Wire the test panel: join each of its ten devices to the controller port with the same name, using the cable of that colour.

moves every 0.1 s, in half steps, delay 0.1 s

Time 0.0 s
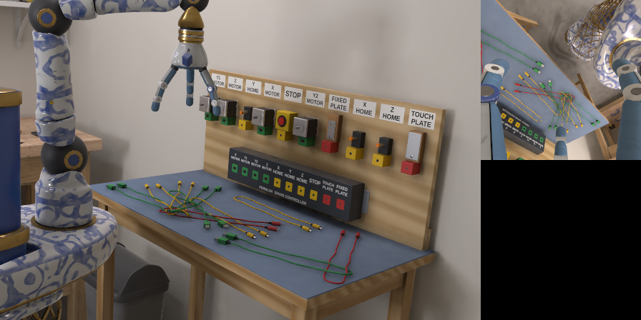C513 R472552614500600500413500548142t500418647i571541647m429541647e393505607

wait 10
R500496500t500506500i495497500m505497500
R500492500t500512500i490494500m510494500
Rt500511500i490494500m510494500
Rt500509499i491495499m509495499
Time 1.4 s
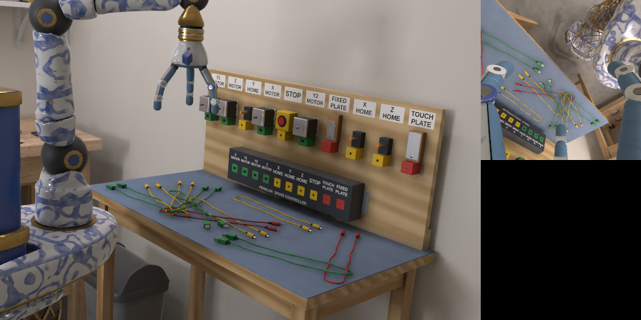C513 R472551614500600500413500548130t500427647i563537647m437537647e393505607

Rt500506500i491495500m509495500
Rt500505500i490495500m510495500
Rt500506500i490494500m510494500
Rt500507500i490494500m510494500
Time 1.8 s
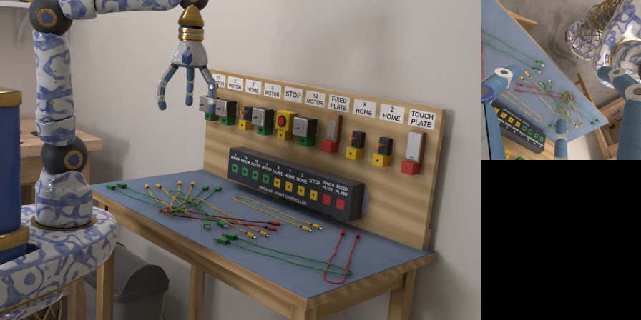C513 R472551614500600500413500548108t500435647i552530647m448530647e393505607

Rt500508500i490494500m510494500
Rt500508500i490494500m510494500
Rt500508500i490494496m510494496
R500496500t500508500i490494492m510494492
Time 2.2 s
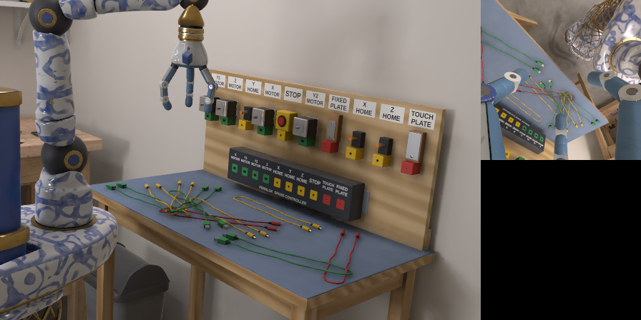C513 R472551614500600500413500548084t500445647i541523647m459523647e393505607

R500482500t500509500i490494488m510494488e500484500
R500468500t500510497i490494489m510494489e500466500
R500462500t500512492i491495493m509495493e500456500
R500464500t500512489i491495497m509495497e500462500
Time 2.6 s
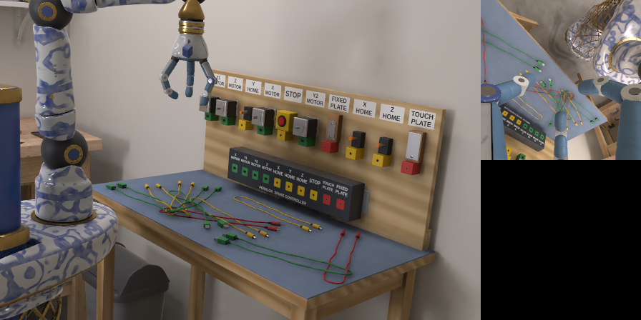C513 R472546614500600500413500548055t500456645i527516634m473516634e393502607

R500476500t500512489i491495499m509495499e500476500
R500492500t500510493i490495500m510495500
Rt500508497i496497500m504497500
Rt500506499i496497500m504497500
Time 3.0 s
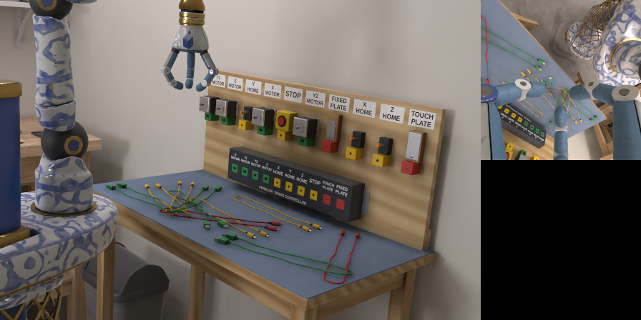C513 R472542614500600500413500548030t500471633i517510633m483510633e393496607

Rt500505500
Rt500505500i498499500m502499500
Rt500507500
hold
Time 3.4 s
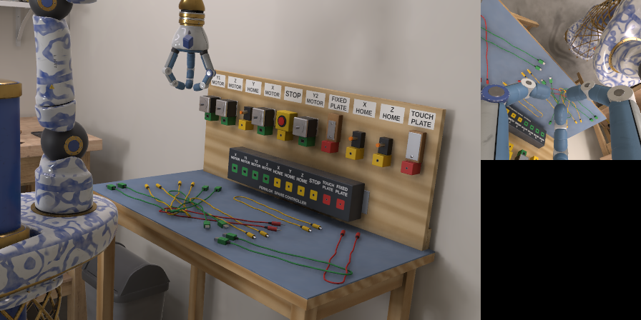C513 R472542614500600500413500548022t500477633i515508633m485508633e393496607

Rt500501499i499500499
Rt500504497i492496495m508496495 B500498498
Rt500501499i498499499m502499499 B501492494
Rt500506497i493496496m507496495 B501482487
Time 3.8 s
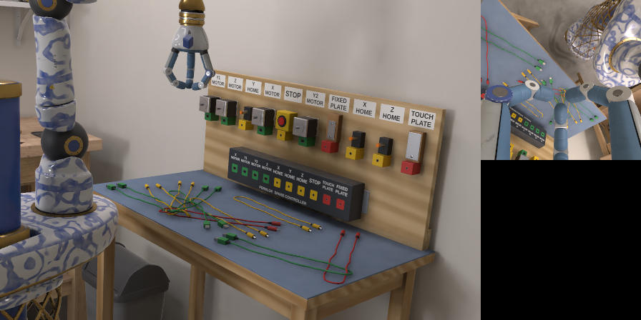C513 R472542614500600500413500549013t500482631i511507631m489507631e393496607

Rt500500501i504502502m496502502 B502473480
Ri504502502 B502465474
Rt500498502i505503503 B502458469
B502452464
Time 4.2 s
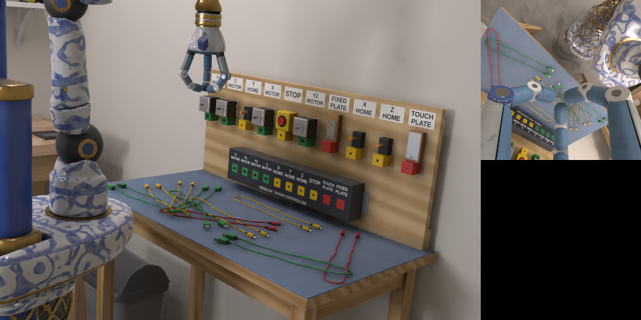C513 R484542603500600500416500554014t500484632i513507631m487507632e403496602

Rt500500501 B502449461
B502448460
B502447460
B502448461
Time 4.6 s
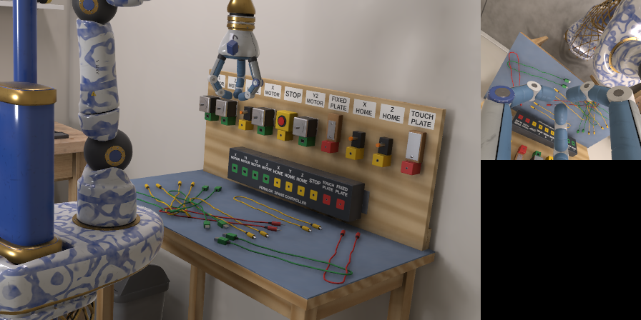C513 R503542582500600500423500564017t500483633i514508632m486508632e422496591

B502451464
B502456467
B502462471
B502469477
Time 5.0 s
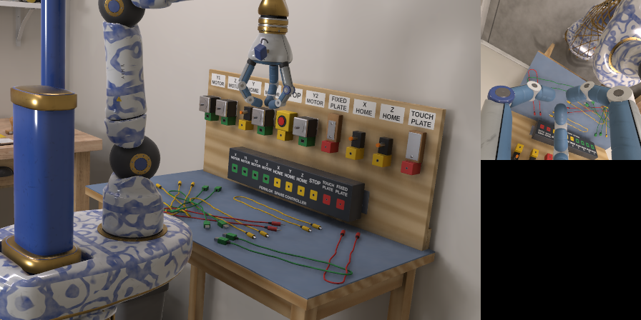C513 R518542560500600500430500572017t500483633i514508632m486508632e439496578

B502478484
B501488491
hold
hold
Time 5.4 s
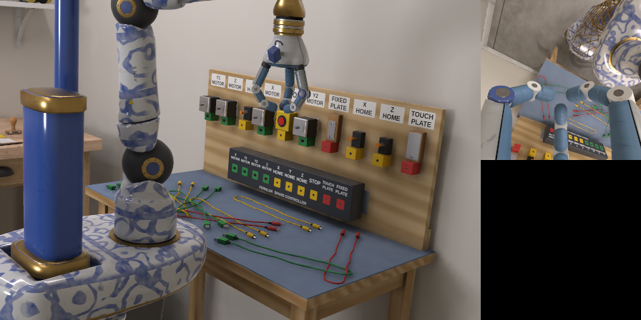C513 R524542551500600500433500574017t500483633i514508632m486508632e446496571

hold
hold
hold
hold
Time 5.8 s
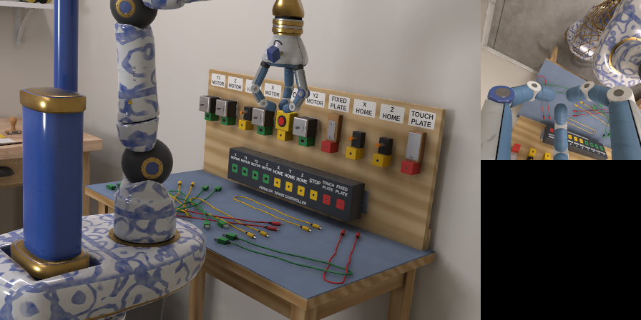C513 R523542552500600500433500574017t500483633i514508632m486508632e446496571

hold
R504502502500502500500
R516504511497506499500
R535512526494512499500
R553520545494518499500
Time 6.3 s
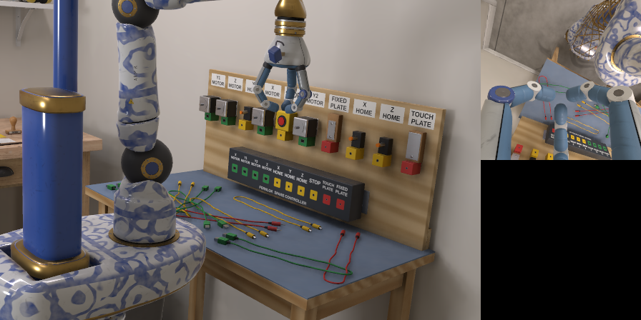C513 R526543553501600499436501576017t500483633i514508632m486508632e447496572

R569530563493524497500
R580542580491530496500
R588556601491536494500
R592570622494540490500
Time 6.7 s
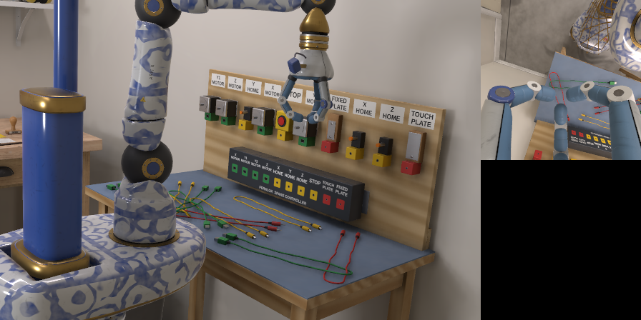C513 R541550568501600493452507587017t500483633i514508632m486508632e458496576

R586584640495544489500
R575598656498546489500
R562610669503546489500
R542622674505548490500e570532567
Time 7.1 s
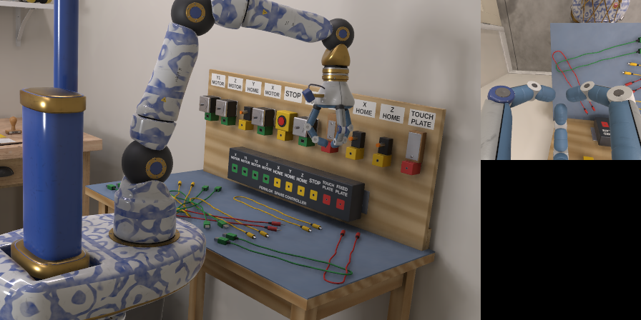C513 R557566594504599488479512597017t500483633i514508632m486508632e475499588

R519630676508550490500e564538569
R498630668512548493500e554542568
R480626658514546496500e544544567
R465622646513544499500e537544564
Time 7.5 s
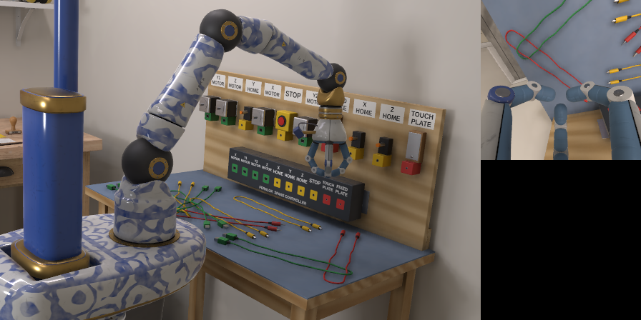C513 R562597635505599491519508598017t500483633i514508632m486508632e490507603

R456610626513540502500e530542557
R452596605511536503500e522540547
R453578583509530504500e517534539
R462558561508524505500e512524528
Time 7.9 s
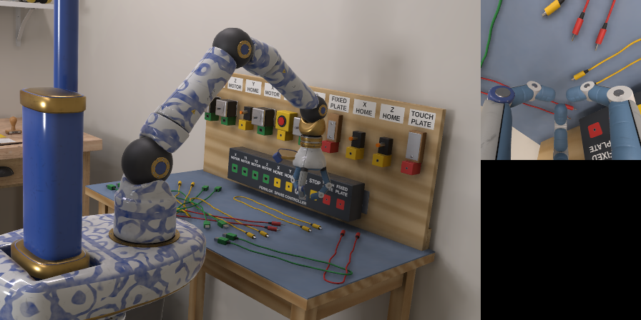C513 R553619661502600497546502589017t500483633i514508632m486508632e497517616

R474536537507516503500e508514516
R487516517
R496504505
hold
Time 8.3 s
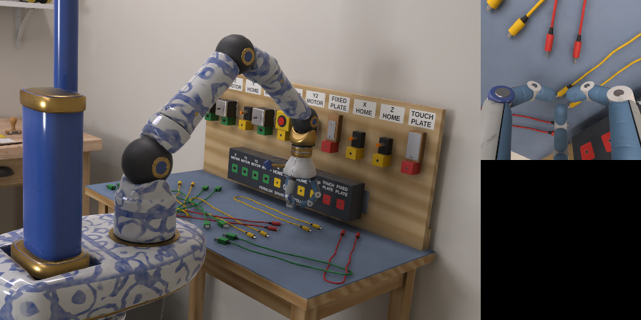C513 R549626668500600500554500584017t500483633i514508632m486508632e498520621

hold
R509492506502500499500
R518484515502500496500
R531482528504500495500
R541486536504500495500
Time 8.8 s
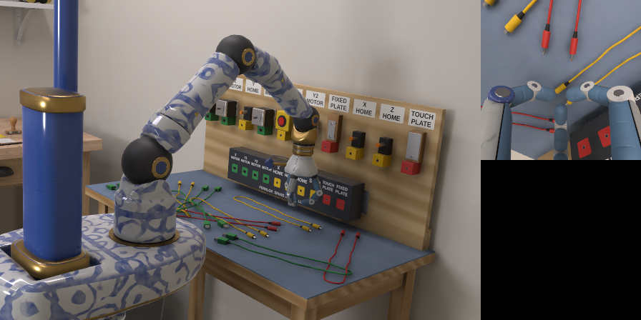C513 R551624669501600501554499584017t500483633i514508632m486508632e499521621

R546500540504500495500
R542512538504500495500
R533516531
R523514521
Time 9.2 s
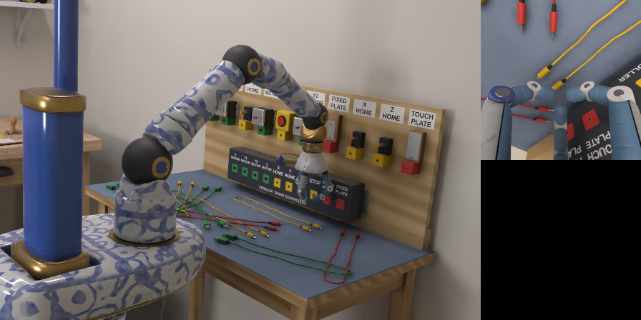C513 R560624677504600504554495584017t500483633i514508632m486508632e503528625

R514508510
R504502502502500499500
hold
hold
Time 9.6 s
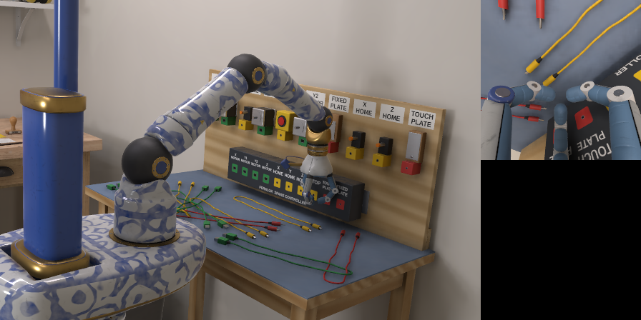C513 R563626680505600504554494584017t500483633i514508632m486508632e505532627

R498510501
R499522503
R498534504
R495540503500498500500
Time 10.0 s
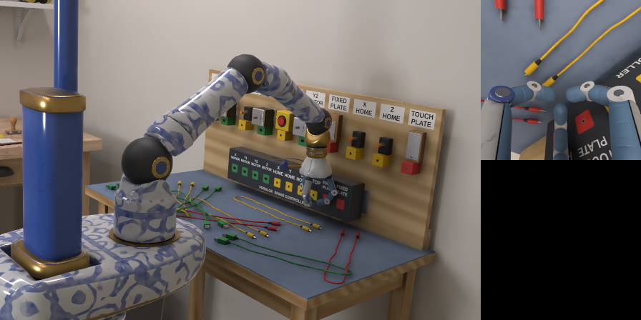C513 R563628681505600505554494584017t500483633i514508632m486508632e506532627

R495546503
R495548503
R497546502
R498538501
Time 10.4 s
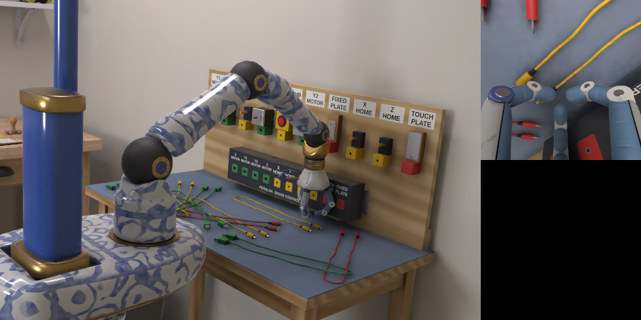C513 R562638681505600504554494584017t500483633i514508632m486508632e507537630

R498528501
R498518501
R500508500
hold
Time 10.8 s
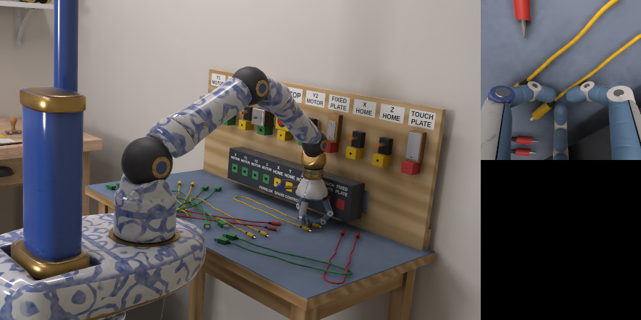C513 R562644682505600505554493584016t500484632i514508632m486508632e508540631

R500506500
hold
Rt500501502i499499501m502499501
Rt500504501i497498500m504498500
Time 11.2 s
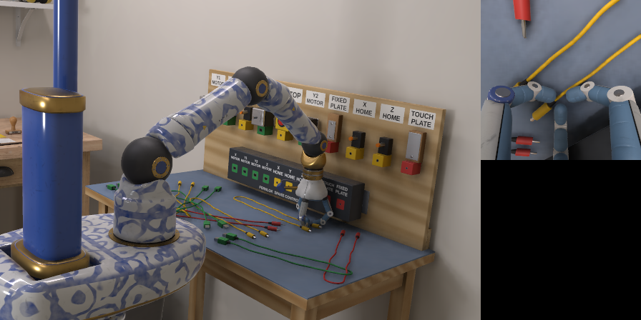C513 R562644682505600505554494584016t500484631i514508632m486508632e508540631

Ri497498501m504498500
Rt500504501i496498501m505498500
Rt500503501i497498501m504498500
Rt500503501i501500500m504498500
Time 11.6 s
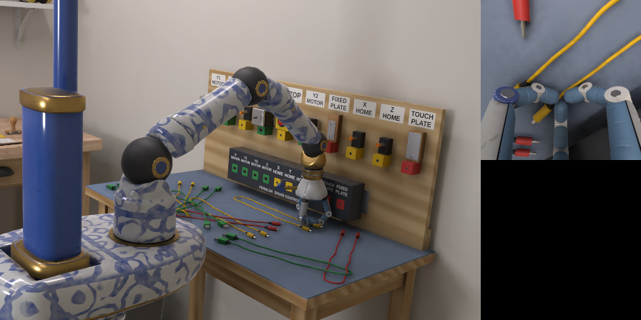C513 R562644682505600505553493584008t500489632i511507632m490506633e508540631

Rt500504501i501500500m504497500
Rm504497500
Rt500502501m504497500
Rt500500499i500499500m501499499
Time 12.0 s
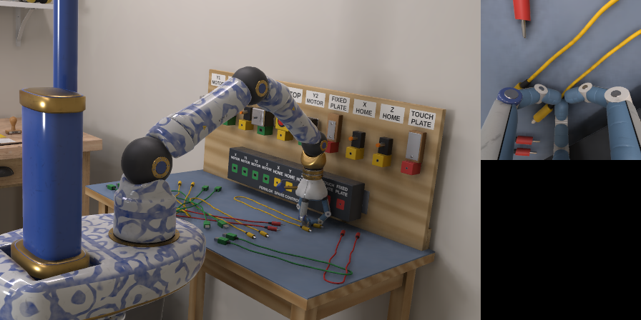C513 R562644682505600505554493584005t500492633i511508632m493505633e508540631

Rt500503498i496497498m504496497
Rt500506496i493495495m508495494
Rt500507496i491494494m510494493
hold
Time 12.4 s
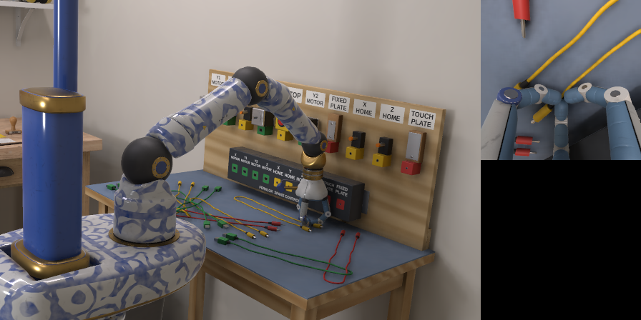C513 R562644682505600505554493584003t500492632i510507632m493505633e508540631

hold
hold
hold
hold
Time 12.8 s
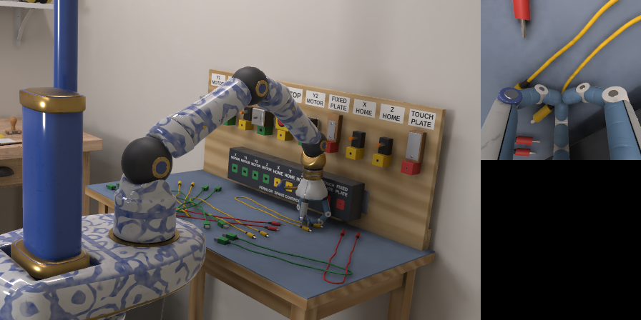C513 R562644682505600505554493584002t500492632i510505631m493505633e508540631

hold
R500498500
R499490498
R496482498
R493478493t500504497i496498497m507495495
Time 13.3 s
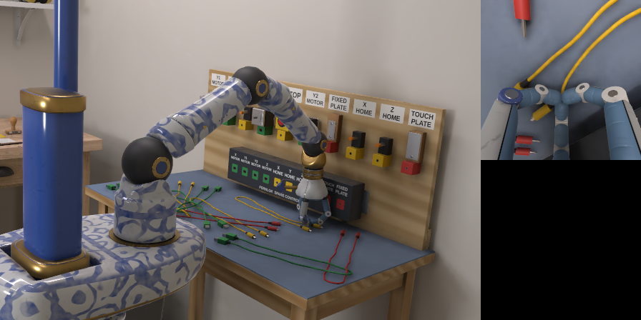C513 R562644682505600504554494584002t500492632i509505631m493505633e508539631

R487472487t500503499i498499499m505496497
R480466482
R476460480t500503498m505496496
R478460480t500504498i497499498m506495496
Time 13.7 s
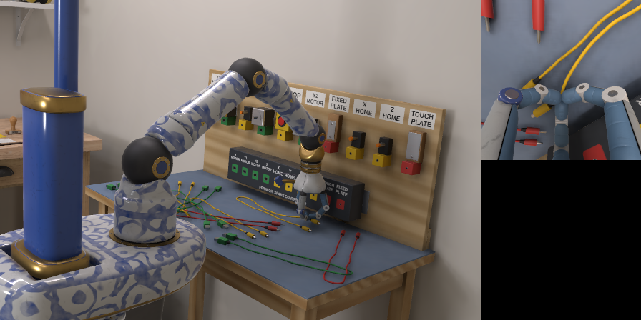C513 R560638680505600505554493584002t500492633i509505632m493505633e505533628

R483464484
R489472490t500504497i496498497m506495495
R494484494m507495495
Rt500505497
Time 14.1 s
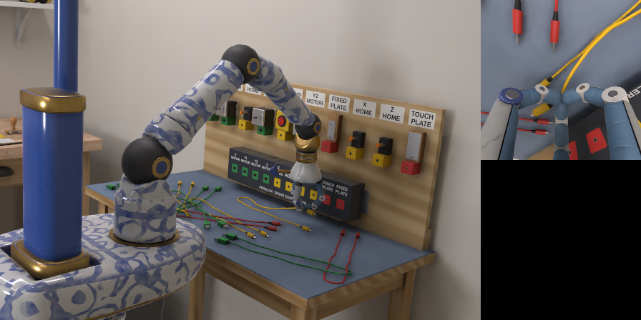C513 R555631676505600505553493584002t500492633i509505632m493505634e502526625

hold
Ri495498497
Rm507494494
R500498500500496500500i495497497m508494494
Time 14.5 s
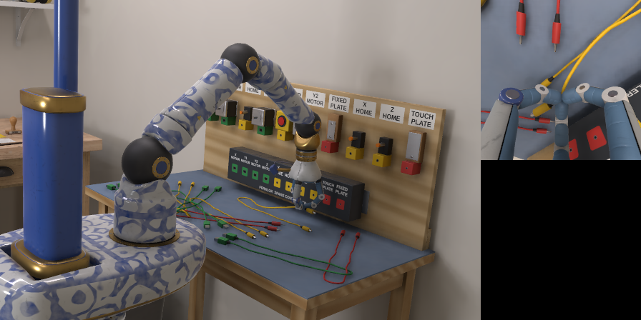C513 R555629676505600505554494584002t500493633i509505632m493505634e501526624

R493494500499484498500t500505496
R486490499496468498500i495497496
R481486500494456499500t500506496
R478484499494448499500i494497496m509494493
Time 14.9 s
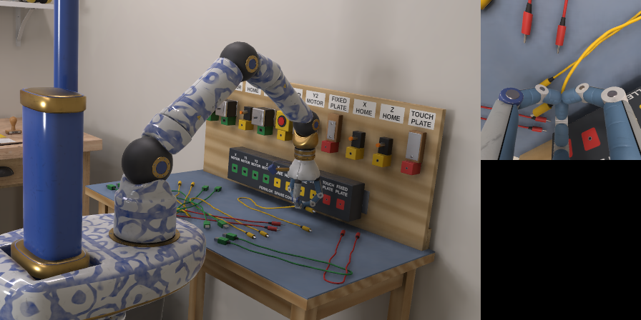C513 R553628676505600504543494590002t500493633i509505632m493505634e501524624

R475482501493442497500
R472480503493436497500t500507495i493496495m510493492
R468482506493432497500t500508495i492496494m511492491
R466484509494430494500
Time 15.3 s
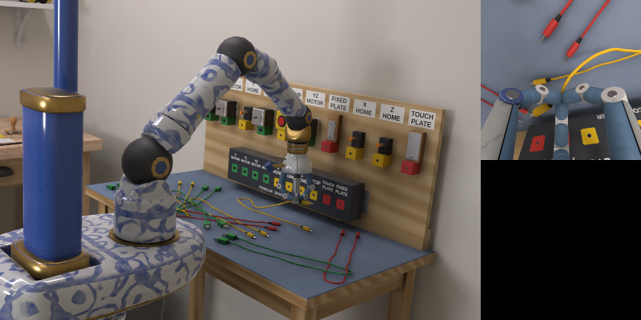C513 R548625676506600502501498600001t500493633i509505632m493505634e499521621

R463486513496430493500
R465488519496432493500
R469492526498432492500
R472498531499436494500
